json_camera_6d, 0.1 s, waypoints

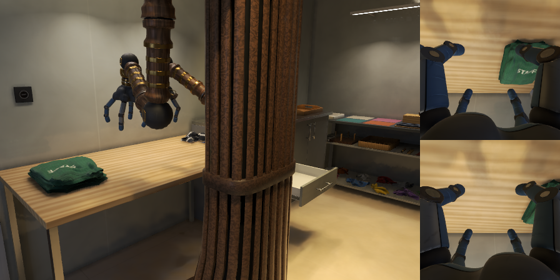R -269 -122 1574, -15 92 35, -99 -14 -7, 149, tips 0 -84 179, 85 0 179, 0 84 179, -85 0 179. L -407 -90 1435, -15 92 35, 1 36 -93, 149, tips 0 85 179, 84 0 179, 0 -84 179, -85 0 179. Base. Camera 1319, 0 -98 -22
{"right": {"position": [-0.269, -0.122, 1.574], "rotation": [0.011, 0.360, -0.933, -0.988, -0.138, -0.065], "gripper": 0.149, "thumb": [0.000, -0.084, 0.179], "index": [0.085, 0.000, 0.179], "middle": [0.000, 0.084, 0.179], "ring": [-0.085, 0.000, 0.179]}, "left": {"position": [-0.407, -0.090, 1.435], "rotation": [0.988, 0.137, 0.068, 0.014, 0.360, -0.933], "gripper": 0.149, "thumb": [0.000, 0.085, 0.179], "index": [0.084, 0.000, 0.179], "middle": [0.000, -0.084, 0.179], "ring": [-0.085, 0.000, 0.179]}, "base": [0.000, 0.000, 0.000]}

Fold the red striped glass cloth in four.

{"right": {"position": [-0.269, -0.122, 1.574], "rotation": [0.010, 0.365, -0.931, -0.988, -0.139, -0.065], "gripper": 0.149, "thumb": [0.000, -0.084, 0.179], "index": [0.085, 0.000, 0.179], "middle": [0.000, 0.085, 0.179], "ring": [-0.085, 0.000, 0.179]}, "left": {"position": [-0.407, -0.090, 1.434], "rotation": [0.988, 0.143, 0.063, 0.007, 0.361, -0.933], "gripper": 0.149, "thumb": [0.000, 0.085, 0.179], "index": [0.085, 0.000, 0.179], "middle": [0.000, -0.084, 0.179], "ring": [-0.085, 0.000, 0.179]}, "base": [-0.013, -0.060, 0.002]}
